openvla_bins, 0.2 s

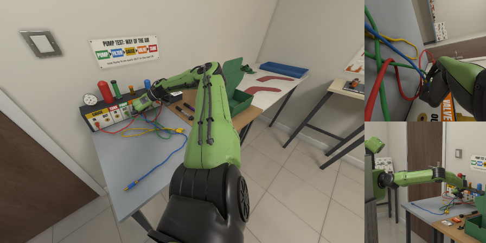R -261 -53 711, -52 34 78, -67 40 -63, 2, tips 19 34 106, 18 58 107, 6 45 63, -10 44 55. Base. Head -69 40. Camera 469, 0 -76 -64

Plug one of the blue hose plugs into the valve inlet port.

124 130 135 133 140 132 0 128 127 129 128 129 129 128 128 128 128 128 128 128 128 128 128 128
